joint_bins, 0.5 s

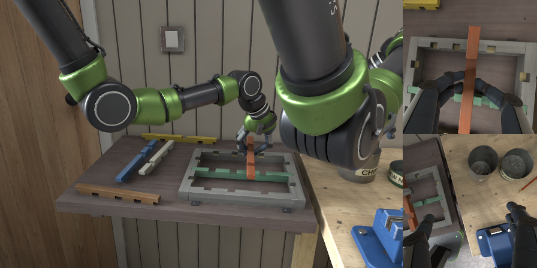R joints 6 29 82 47 -112 71, 664 -186 212, 29 14 -95, 41 -91 -1, 126, tips 0 -75 146, 12 74 147, -12 74 147. L joints -18 18 78 6 -61 134, 636 84 77, 19 33 -93, 57 -80 -17, 13, tips 0 15 144, 12 -16 145, -12 -16 146. Torso joints 762. Base. Camera -79 -365 464, 69 63 -37, 67 -74 -1

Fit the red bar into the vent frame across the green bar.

128 128 128 128 128 128 255 128 128 128 128 128 128 128 128 128 121 137 105 123 141 135 0 128 128 128 128 128 128 128 128 128 128 128 128 128
